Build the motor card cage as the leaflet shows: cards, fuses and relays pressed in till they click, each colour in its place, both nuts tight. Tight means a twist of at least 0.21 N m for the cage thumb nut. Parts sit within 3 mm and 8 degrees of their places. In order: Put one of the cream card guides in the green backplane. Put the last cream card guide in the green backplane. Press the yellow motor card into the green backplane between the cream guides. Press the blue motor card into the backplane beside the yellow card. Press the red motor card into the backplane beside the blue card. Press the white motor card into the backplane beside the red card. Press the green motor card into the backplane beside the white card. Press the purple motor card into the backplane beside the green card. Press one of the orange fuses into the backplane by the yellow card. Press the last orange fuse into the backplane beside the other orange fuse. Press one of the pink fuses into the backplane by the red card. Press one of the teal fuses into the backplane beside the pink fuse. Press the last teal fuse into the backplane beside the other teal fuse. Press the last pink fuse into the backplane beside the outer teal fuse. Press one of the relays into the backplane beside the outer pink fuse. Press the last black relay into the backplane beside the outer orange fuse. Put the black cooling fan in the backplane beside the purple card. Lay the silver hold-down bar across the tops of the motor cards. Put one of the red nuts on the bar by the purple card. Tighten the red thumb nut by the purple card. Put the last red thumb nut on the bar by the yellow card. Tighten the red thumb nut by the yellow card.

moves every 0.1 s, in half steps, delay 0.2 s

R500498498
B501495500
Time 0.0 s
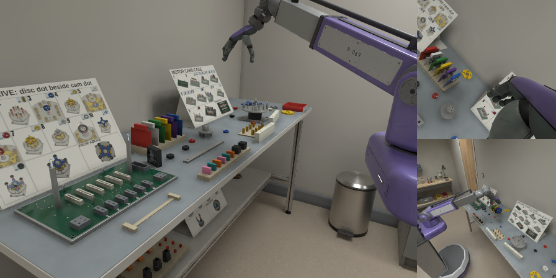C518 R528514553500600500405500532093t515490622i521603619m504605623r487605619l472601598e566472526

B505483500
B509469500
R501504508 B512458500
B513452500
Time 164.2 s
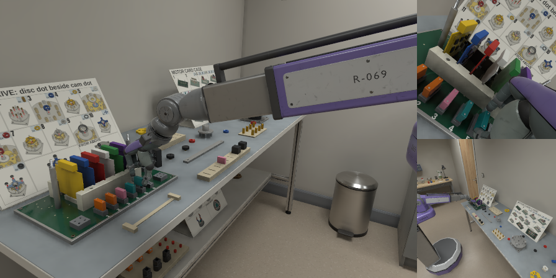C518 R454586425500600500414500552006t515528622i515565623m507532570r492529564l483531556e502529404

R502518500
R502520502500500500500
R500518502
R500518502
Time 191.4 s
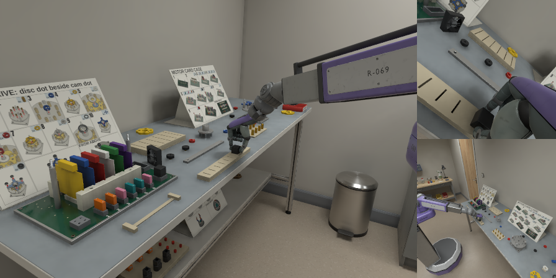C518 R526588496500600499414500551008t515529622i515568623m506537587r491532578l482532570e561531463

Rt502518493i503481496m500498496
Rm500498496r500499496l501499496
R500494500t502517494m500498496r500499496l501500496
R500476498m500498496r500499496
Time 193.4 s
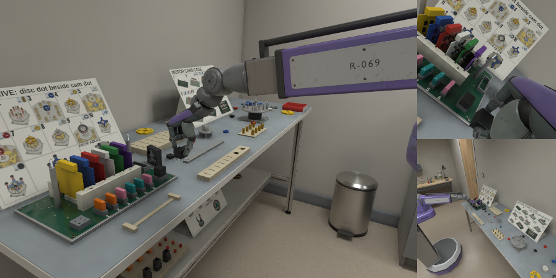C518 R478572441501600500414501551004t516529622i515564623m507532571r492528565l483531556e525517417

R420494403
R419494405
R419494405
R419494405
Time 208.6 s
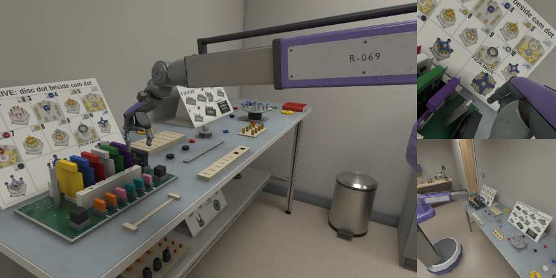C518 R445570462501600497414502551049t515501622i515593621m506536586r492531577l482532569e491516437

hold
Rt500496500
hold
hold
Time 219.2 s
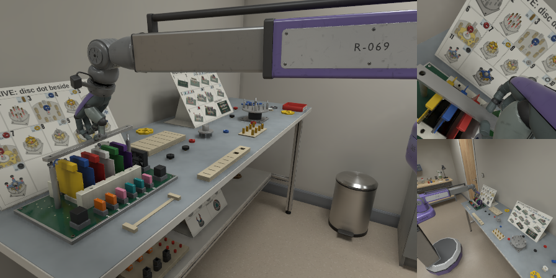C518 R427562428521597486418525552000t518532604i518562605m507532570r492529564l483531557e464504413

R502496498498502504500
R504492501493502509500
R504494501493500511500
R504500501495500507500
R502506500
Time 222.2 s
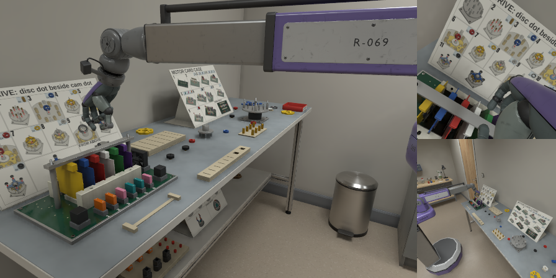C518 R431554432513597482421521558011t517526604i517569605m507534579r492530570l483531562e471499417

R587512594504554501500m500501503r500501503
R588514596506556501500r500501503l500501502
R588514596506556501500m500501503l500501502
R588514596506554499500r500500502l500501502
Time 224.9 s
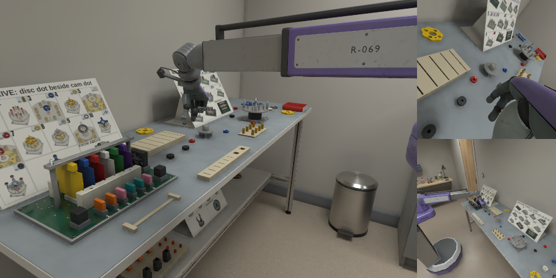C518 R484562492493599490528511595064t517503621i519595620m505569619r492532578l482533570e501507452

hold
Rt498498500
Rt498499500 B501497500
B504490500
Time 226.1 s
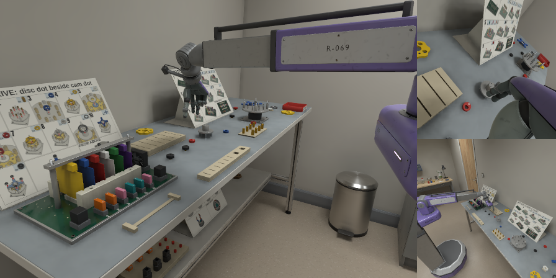C518 R483562522493599490528511595093t515490622i524603619m506605623r492532578l482533570e501507479

B522441500
B520445500
B517450500
B514458500
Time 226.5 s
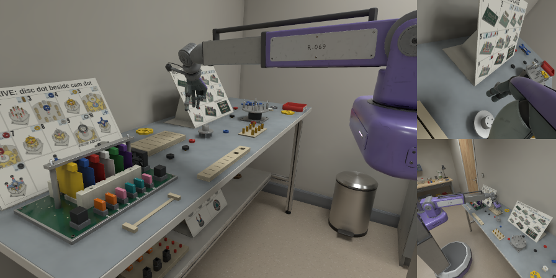C518 R483562553493599490528512595093t515490622i524603619m506605623r492532578l482533570e500507513

B512467500
B509477500
B504487501
hold
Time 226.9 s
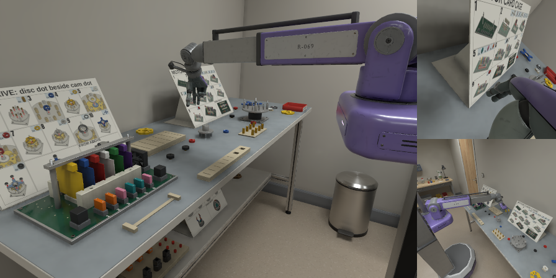C518 R483562568493599490528512595093t515490622i524603619m506605623r492532578l482533570e500507527

hold
hold
hold
hold
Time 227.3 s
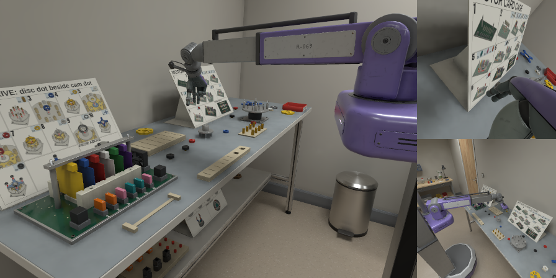C518 R482562570493599490527511595093t515490622i524603619m506605623r492532578l482533570e500507530

hold
R522500503500508500500t500502500i500499501m500498500
R546504506502518498500t500506500i500496502m500495500
R573508509502530498500t500509500i500493502m500492500
R595510512502540498500t500510500i500491503m500490500
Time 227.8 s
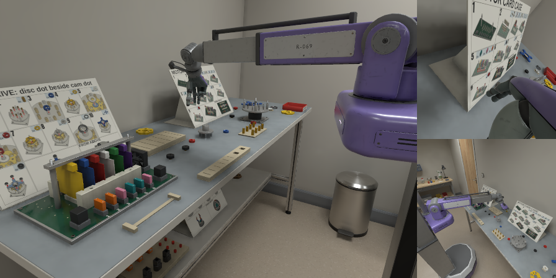C518 R484562570493599490530511595093t515490622i524603619m506605623r492532578l482533570e501507530

R611512518502546496500t500511500i500491502m500489500
R618512525503550494500t500511500i500493502m500489500
R619514533503554494500t500511500i500492501m500489500
R620516542501556494500t500508500i500491501m500489500
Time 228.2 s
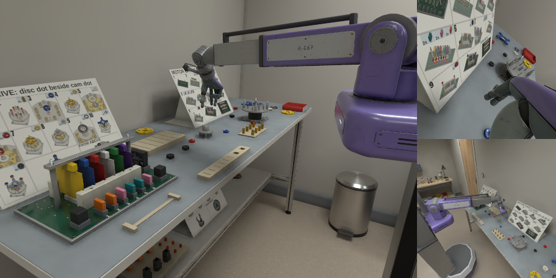C518 R506565574492600495559509580073t515504622i524592622m506592623r492532578l482533570e515511534

R612516551501554494500t500506500i500489500m500490500
R607514560501554492500t499505500i500490500m500495500
R604514570501556492500t499505500i500498500m500497500
R599516577499556494500t500504500i500498500
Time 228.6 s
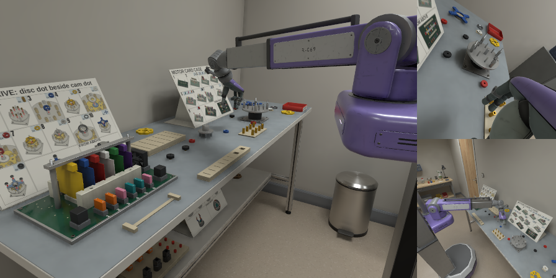C518 R529568582493600498584506554053t516513622i524582623m506580623r492532578l482533570e525513544

R587520576499550494500t500499500i500498500
R574524570499544494500t500501500m500499500
R552540551501532496500t500499500i500498500m500498500
R534556533501520496500t501505499i499496500m500496499r500499497l501499499
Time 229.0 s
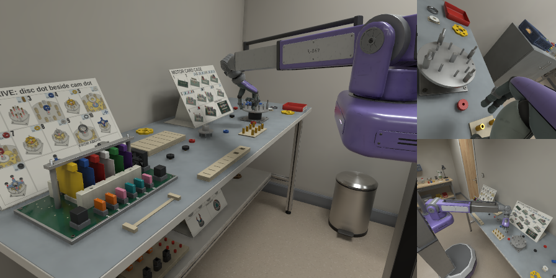C518 R550572598497600500599503517044t515518622i524577623m506577623r492532578l482533570e536518567

R518554514500510498500t500501500i499500500m501500500r500500499l501500500
R505544505i500501500m500501500
R502524500r500500501
Rm500501500l500500501
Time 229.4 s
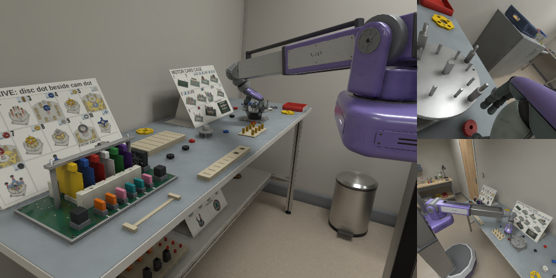C518 R558583606500600500600500499039t515520622i523574623m506574623r492531577l482532570e540528580

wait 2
R500498498
R500500498t500502500i500496500m500498500
R499510496500502498500t500506500i500493500m500495500
R495520495i500493500
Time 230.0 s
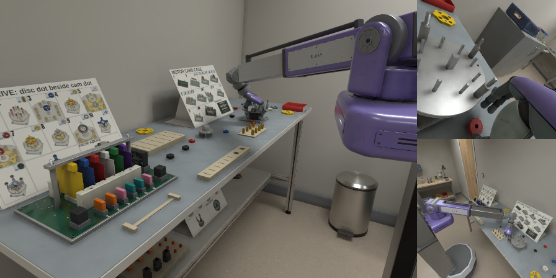C518 R558586606500600500600500499042t515519622i524576623m507576623r492531579l482532571e541531580

R497524496t500505500i500493500m500495500
R499522496t500504500i500493500m500495500
R500516498t500504500i500493499m500495500
R500508498t500505500i500493499m500495500
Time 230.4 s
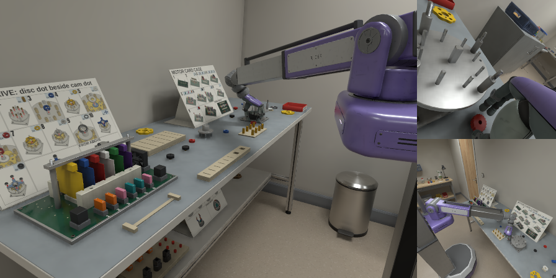C518 R558590606501600500600499499030t515525622i524568623m506571623r492531579l482532571e540534580

R500504498t500500499i500499500m500495500
Rm500495500
Rt500503499i499499500m500499500
Rt501509498i499496499m500499499r500500498l501500499
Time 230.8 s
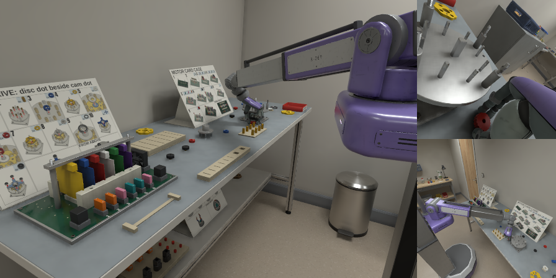C518 R558593606501600500600499499023t515526622i524564623m507564623r492531579l482532571e540537580

Rt501515497i499493499m500496498r500499496l501499496
Rl502499496
Rm499495498r500499496l502499496
Rt501513496i499492498m499494497r500499496l502499496
Rr500499496l501499496
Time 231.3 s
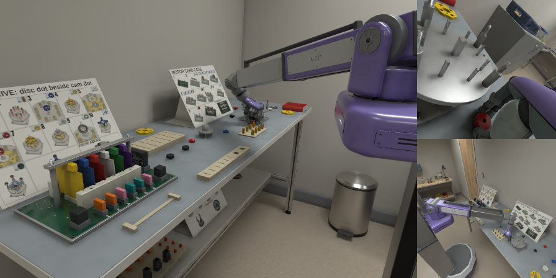C518 R558593606500600500600500499020t515528622i524563623m507564623r492530575l483531567e539537580

R500496498m500494498r500499496l501499496
R500478498t501514496r500499496l500500497
R497456496500496500500r500499496l500500497
R486440480500484500500r500499496
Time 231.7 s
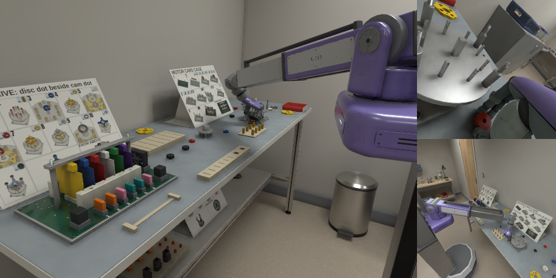C518 R558592606500600500600500499020t515528622i524563623m506564622r492529571l484530561e539537580

R475436462500466500500r500499496l500501498
R454448438500444500500
R438466415500426500500t502514496r500500497l500501499
R430474402502414500500
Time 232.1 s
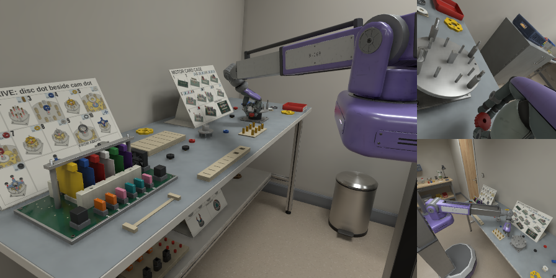C518 R553580600500600500599500517020t515528622i524563623m506564623r492528567l483530558e538526572

R426476400502410500500
R424478398500408500500r500501498
R424480398500406502500
R424480398500406502500
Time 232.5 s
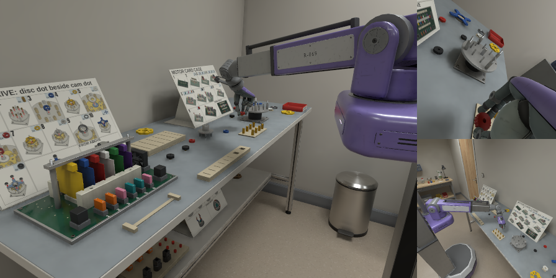C518 R535574577501600500561499579020t515528622i524563623m506564623r492528565l483531557e535519532

R426480400500408502500
R426480400498408502500
R426480400498408502500
R424480400498406502500
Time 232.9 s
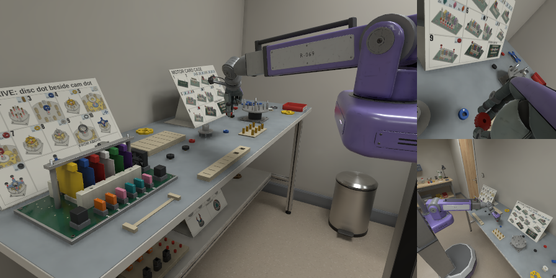C518 R521570557501600501504499600020t515528622i524563623m506564623r492529565l483531557e538516512

R424478401498408504500
R422478401498408504500
R424480400498406502500
R424480401498406502500
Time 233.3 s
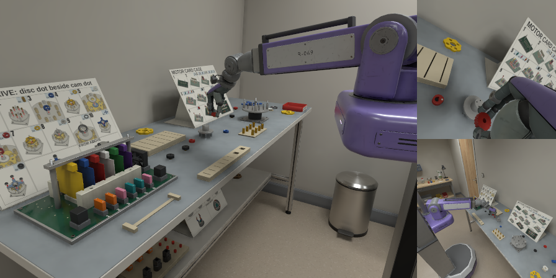C518 R504566535502600501439500579020t515528622i524563623m506564623r492529565l483531557e541512498

R424480401496408503500
R422480401494408503500
R424480401496408501500
R422478401496406501500
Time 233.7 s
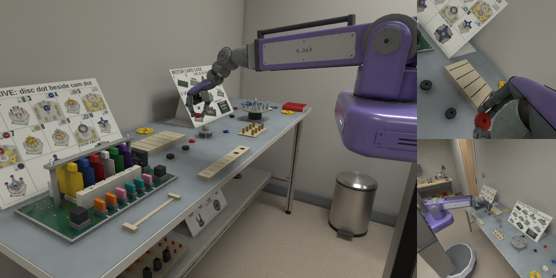C518 R488562514501600502402501521020t515528622i524563623m506564623r493529565l483531557e535508494

R424478401496406501500
R422478399496406499500
R422478399494408499500
R422478401494406499500
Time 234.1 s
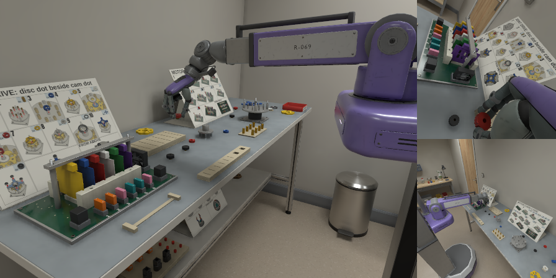C518 R471557492500600502412501453020t515528622i524563623m506564623r493529565l483531557e517505493

R424480403496406499500
R424478401496408499500
R427480406496414499500
R438492419498426500500
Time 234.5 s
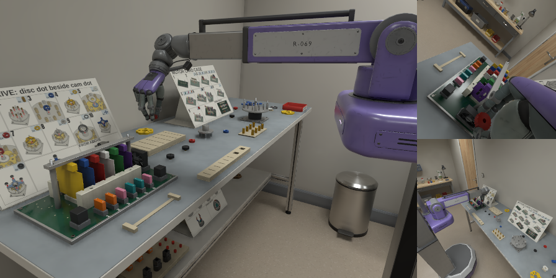C518 R454553470500600502463502407020t515528622i524563623m506564623r493529565l483531557e488502487

R453504440498444498500
R476506469498470498500
R491502491498490500500
R502498500
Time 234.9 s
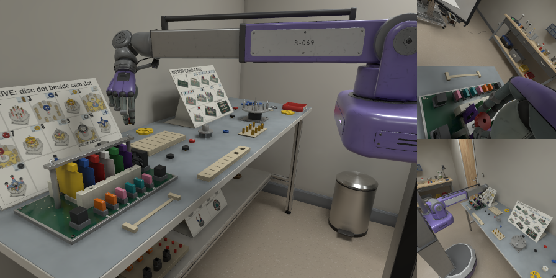C518 R442552454500600501512501401020t515528622i524563623m506564623r492529565l483531557e461501474

hold
hold
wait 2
R504498502
Rt503514496i498491498r499500498l501500500
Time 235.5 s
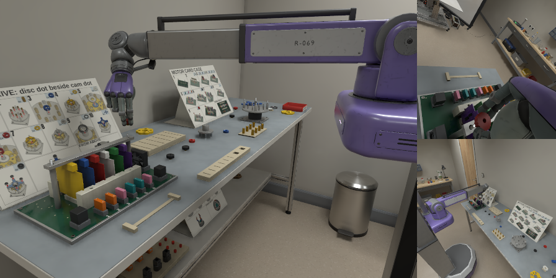C518 R442553454500600500514500401020t515528622i524563623m506564623r493529565l483531557e458501473

hold
R502496502
hold
R502506498500498500500
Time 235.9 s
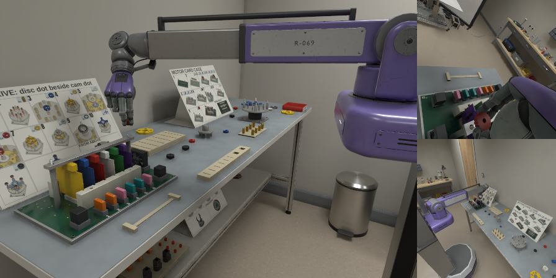C518 R442553454500600500513500401020t516528622i524563623m506564623r492529564l483531556e459501473

R503522494500494500500
R501524496500494500500
R502512498
hold
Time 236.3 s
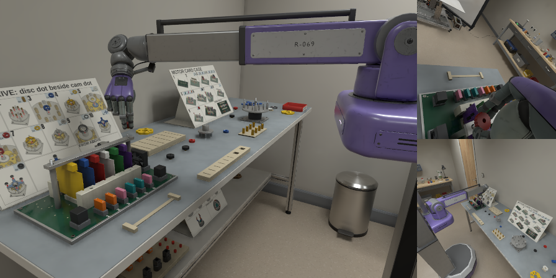C518 R442556453500600500516500401020t516528622i524563623m506564623r492529564l483531556e458504473

hold
hold
R500498500t501514496l500500501
R496498499498500502500
R496500499
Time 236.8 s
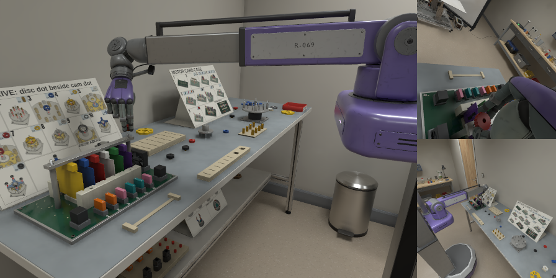C518 R442557453500600500517500401020t516528622i524563623m506564623r492529564l483531556e458505473

R500504500
R502508500
R504508501
R504508501
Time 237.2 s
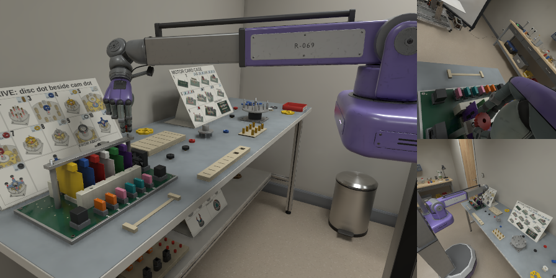C518 R441558453500600499517500401020t515528622i524563623m506564623r492529564l482531557e457506473

R502508500
R502508500
R502506500
hold
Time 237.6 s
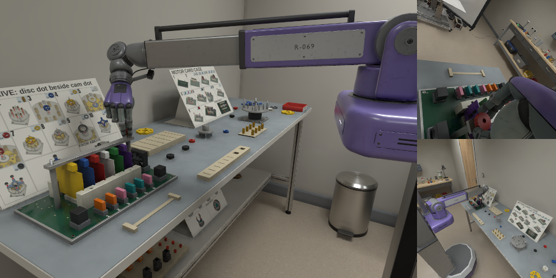C518 R441560453500600499517499401020t515528622i524563623m506564623r492529564l482531557e457508473

R502500500
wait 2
R502498502500522500500
R501498504500550500500t500513496
R501498504500576500500
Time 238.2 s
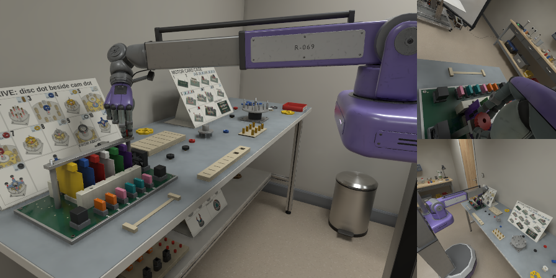C518 R441561453500600500517500401020t515528622i524563623m506564623r492529564l482531557e457509473

R502498502500596500500
R502498502500606500500
R501498504500606502500
R501500504500606502500
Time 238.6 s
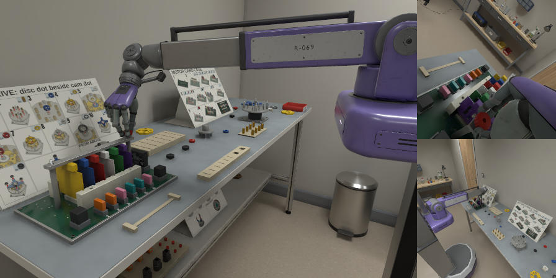C518 R441561453501600500455500411020t514528622i524563623m506564623r492529564l482531557e476508471

R501500504500606502500
R501498504502606502500
R501498504502606500500
R501500504502606500500
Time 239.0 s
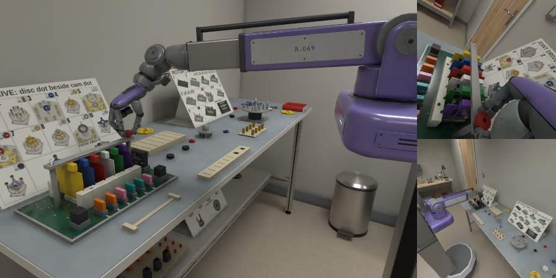C518 R441561453501600499408500460020t514528622i524563623m506564623r492529564l482531557e489508461

R501500504502606500500
R502498502502606500500
R501498504502606500500
R503500504502606500500
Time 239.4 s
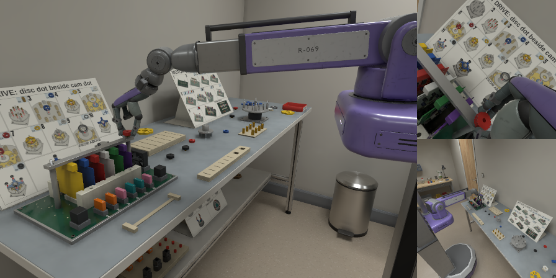C518 R441561453501600499407501538020t515528622i524563623m506564623r492529564l482531557e492508444

R503500504502606498500
R504498502502608498500t502514496
R504498502500608498500
R504500502500606498500
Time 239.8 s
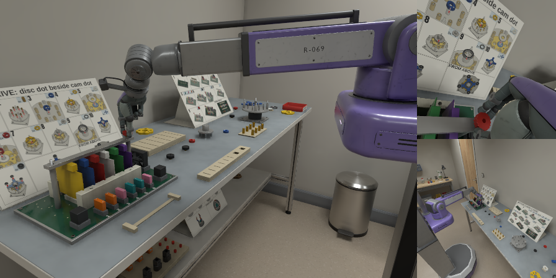C518 R441561453499600499462501593020t515527622i524562623m506563622r492529564l482531557e480508430

R504500502498606498500
R502500502498606498500
R502498502499600496500
R502498502499562496500
